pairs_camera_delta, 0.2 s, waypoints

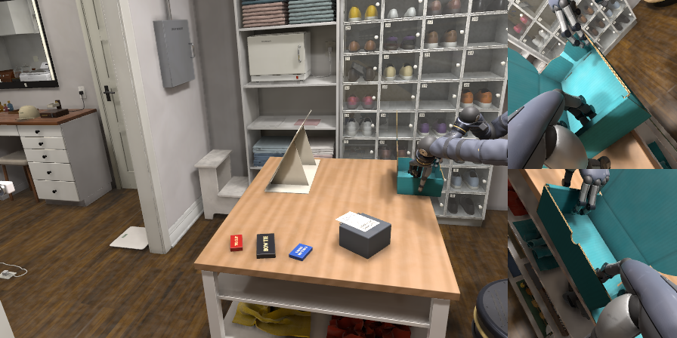R 833 -28 1646, 8 93 36, -97 15 -17, 96, tips 15 -12 123, 23 99 126, 6 106 125, -10 40 66, -21 39 60. L 655 63 1492, -4 92 40, -34 37 -87, 48, tips 15 -15 124, 24 -78 125, 7 -78 125, -10 -38 67, -21 -39 59. Base. Camera 1523, -7 -93 -36

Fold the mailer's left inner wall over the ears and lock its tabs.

R: position x=-2 y=+0 z=+0 rotation rx=-0.2 ry=-0.3 rz=+0.0 thumb thumb_x=+1 thumb_y=-1 thumb_z=+0 index index_x=+1 index_y=-5 index_z=+1 middle middle_x=+0 middle_y=+1 middle_z=+0 ring ring_x=+0 ring_y=+0 ring_z=+0 little little_x=+0 little_y=+0 little_z=+0 | L: position x=-1 y=-1 z=+0 rotation rx=-0.7 ry=+0.1 rz=-0.8 thumb thumb_x=+0 thumb_y=-1 thumb_z=+0 index index_x=+0 index_y=+0 index_z=+0 middle middle_x=+0 middle_y=+1 middle_z=+0 ring ring_x=-1 ring_y=-2 ring_z=+6 little little_x=+0 little_y=+0 little_z=+0
